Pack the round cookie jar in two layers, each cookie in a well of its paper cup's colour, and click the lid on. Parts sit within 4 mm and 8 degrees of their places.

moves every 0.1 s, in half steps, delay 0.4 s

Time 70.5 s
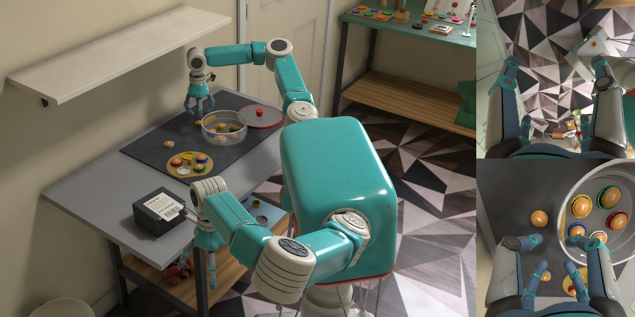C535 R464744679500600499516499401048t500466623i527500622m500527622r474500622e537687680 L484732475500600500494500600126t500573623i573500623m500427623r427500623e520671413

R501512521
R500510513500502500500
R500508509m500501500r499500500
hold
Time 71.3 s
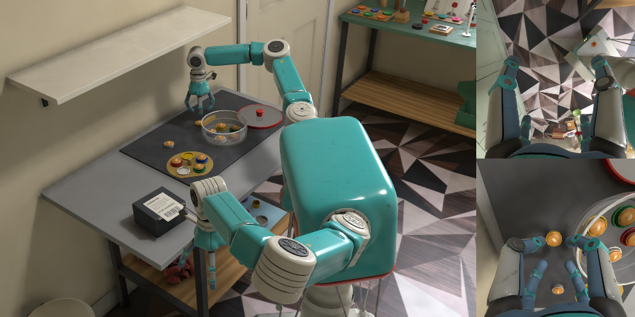C535 R463748690500600500512500401045t500471624i529500623m500529623r471500623e535688680 L484732475500600500494500600126t500573623i573500623m500427623r427500623e520671413

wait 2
R498508499
R496520500
R496536500
R496544500
R497546501
R500540500t500505500i496500500m500496500r505500500
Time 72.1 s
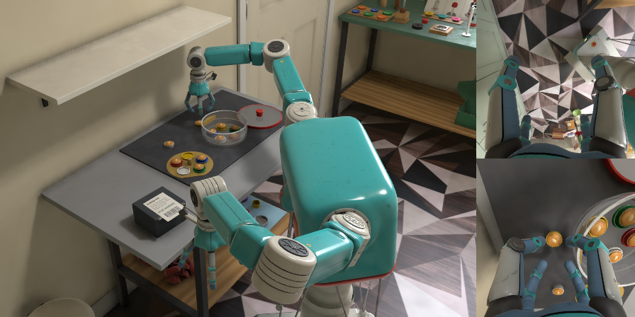C535 R463750690500600500512500401045t500471624i529500623m500529623r471500623e534689680 L484732475500600500494500600126t500573623i573500623m500427623r427500623e520671413

R502524501t500506500i495500500m500495500
R502512501t500506500i495500500m500495500r505500500
Rt500506500i495500500m500495500r505500500
Rt500506500i495500500m500495500r505500500
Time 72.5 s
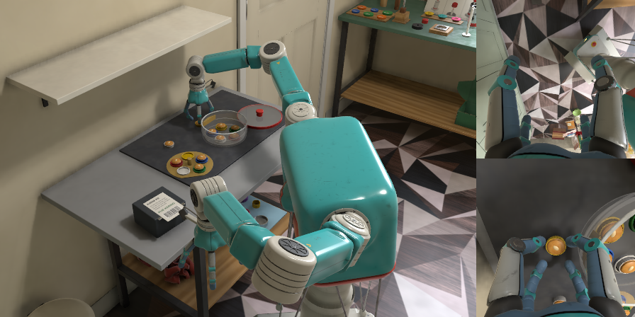C535 R462759690500600500512500401045t500471624i529500623m500529623r471500623e532690680 L484732475500600500494500600126t500573623i573500623m500427623r427500623e520671413

Rt500501500i499500500m500499500r506500500
Rt500504498i496500498m500496498r504500498
R501492498t500507496i491500496m500491496r508500496
R503480499t500506497i493500497m500493497r505500497
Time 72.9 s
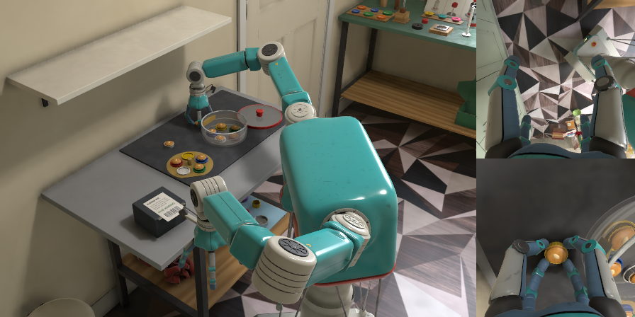C535 R462763690500600500511500401033t500478624i524500624m500524623r477500623e532691680 L484732475500600500494500600126t500573623i573500623m500427623r427500623e520671413

R502458501t500505498i494500498m500494498
R501438498
R500430491
R499436479500502500500
R495456451500506500500
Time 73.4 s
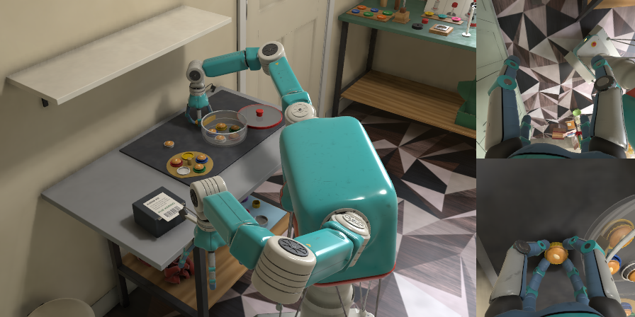C535 R462760690500600500512500401032t500479623i523500623m500524623r478500623e533690680 L484732475500600500494500600126t500573623i573500623m500427623r427500623e520671413

R492478422500508500500
R489492405500510500500
R488498394500512500500i493500498m500493498r506500498
R488506389500514500500
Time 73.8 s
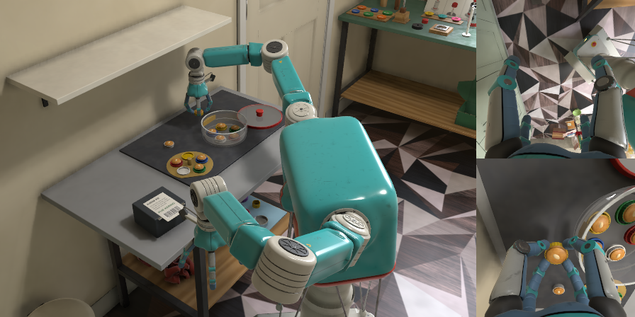C535 R461747687499600500510500401032t500479623i523500623m500524623r478500623e534688679 L484732475500600500494500600126t500573623i573500623m500427623r427500623e520671413

R486516388500514500500e460496487
R487524391500512500500t500506498e453496483
R488526394499512502500r507500498e450496480
R491526411499512502500m500492497e453502481
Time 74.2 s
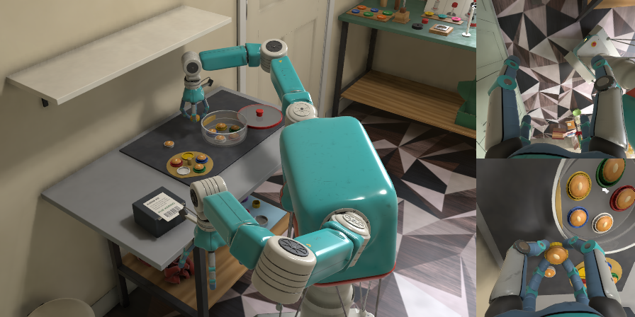C535 R459746665500600500502500400032t500479623i523500623m500524623r478500623e530688678 L484732475500600500494500600126t500573623i573500623m500427623r427500623e520671413

R493520434498508499500i492500497
R496512458498504499500
R499504479
hold
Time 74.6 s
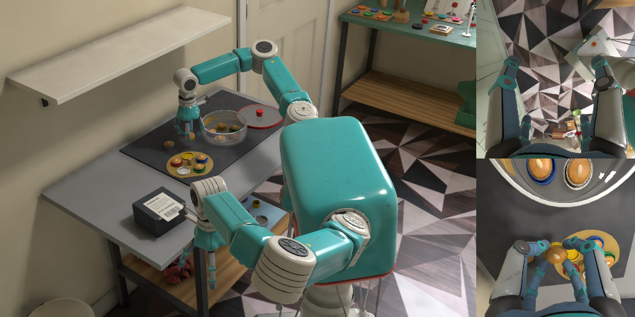C535 R456750644500600500494500400032t500479623i523500623m500524623r478500623e522687675 L484732475500600500494500600126t500573623i573500623m500427623r427500623e520671413

hold
hold
R502498501500502500500r507500497
hold
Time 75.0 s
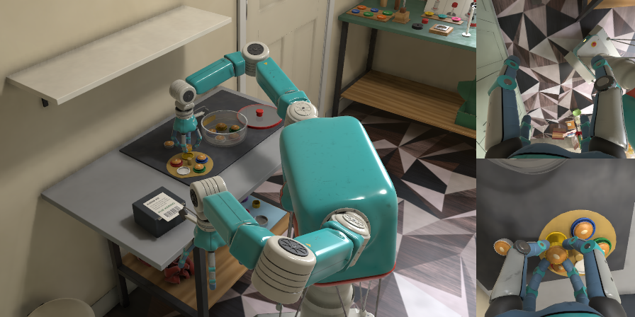C535 R455754634500600500490500400032t500479623i523500623m500524623r478500623e516688673 L484732475500600500494500600126t500573623i573500623m500427623r427500623e520671413

Rr508500497
R500496500
hold
R502498501
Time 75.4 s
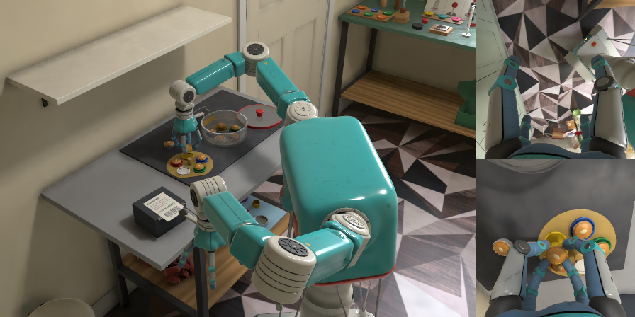C535 R455754634500600500489500401032t500479623i523500623m500524623r478500623e516688673 L484732475500600500494500600126t500573623i573500623m500427623r427500623e520671413

R502506501
R501516503
R501526503
R502528501t500505498i494500498m500494498r506500498
R502520501t500502499i498500499m500498499r502500499
R500510500t500499500i501500500m500501500r499500500
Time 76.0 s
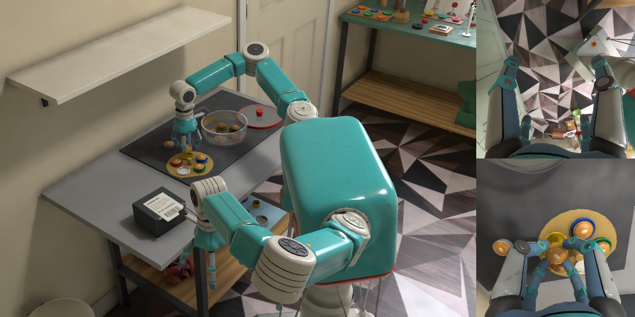C535 R455755634500600500489500401031t500479623i523500623m500524623r478500623e516689673 L484732475500600500494500600126t500573623i573500623m500427623r427500623e520671413

R500504500t500498500i502500500m500502500r498500500
Rt500497500i503500500m500503500r497500500
R503494499t500496500i504500500m500504500r496500500
R502486501t500494500i504500500m500504500r495500500
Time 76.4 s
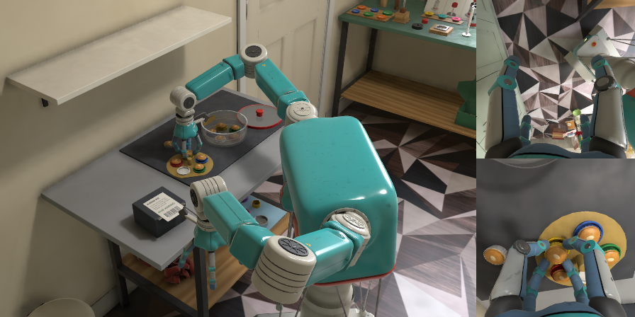C535 R455761634500600500489500401033t500478623i524500623m500524623r478500623e515690673 L484732475500600500494500600126t500573623i573500623m500427623r427500623e520671413

R498472504500502500500m500502500
R494464508500506500500
R480470523500512500500
R462484541500518500500
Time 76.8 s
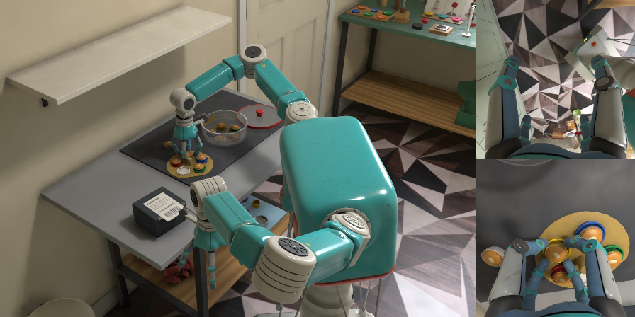C535 R455761634500600500489500401040t500474624i527500623m500528623r474500623e515690673 L484732475500600500494500600126t500573623i573500623m500427623r427500623e520671413

R448494555500524500500
R441498560500528500500
R448498555502526501500e470504483
R460498545502520501500
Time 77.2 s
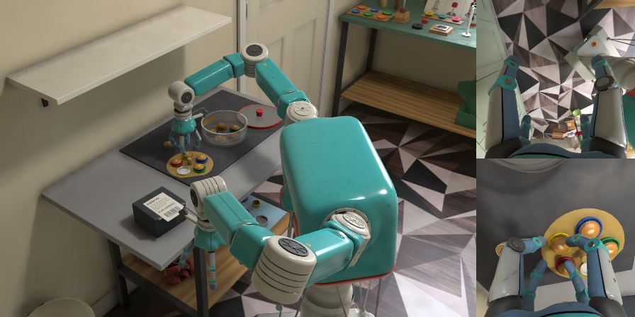C535 R452755638500600500483500401045t500470624i529500623m500529623r471500623e514689672 L484732475500600500494500600126t500573623i573500623m500427623r427500623e520671413

R476494526501512503500
R489496513499506502500
R496498504
R499498502
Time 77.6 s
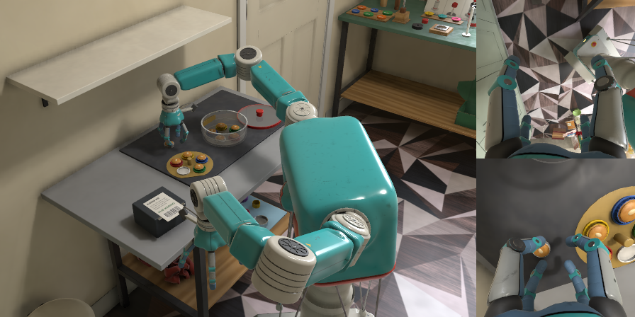C535 R440755650501600500464500407045t500470624i529500623m500529623r471500623e508691669 L484732475500600500494500600126t500573623i573500623m500427623r427500623e520671413

hold
hold
hold
R498506499
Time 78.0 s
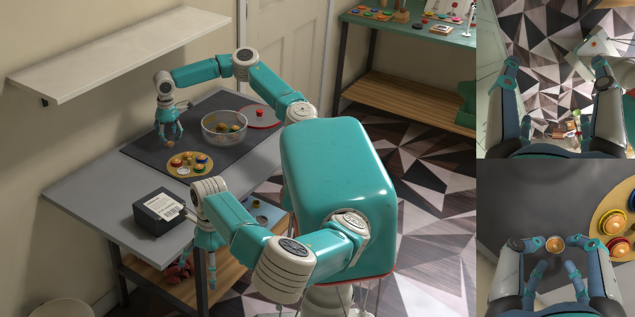C535 R437755653500600500461500408045t500470624i529500623m500529623r471500623e508691669 L484732475500600500494500600126t500573623i573500623m500427623r427500623e521671413

R498518499
R498528499
R500532500t500505500i495500500m500496500r504500500
R500524500t500506500m500495500r505500500
R500512500t500506500i494500500m500495500r505500500
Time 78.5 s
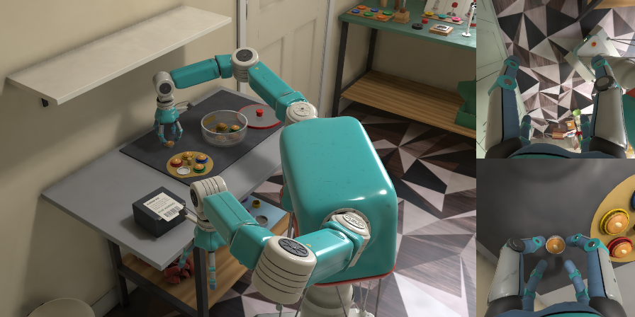C535 R436756653500600500461500408045t500470624i529500623m500529623r471500623e507691669 L484732475500600500494500600126t500573623i573500623m500427623r427500623e520671413

Rt500506500i494500500m500495500r505500500
Rt500506500i494500500m500495500r505500500
Rt500501500i499500500m500499500r505500500
R503496499t500504498i495500498m500496498r504500498
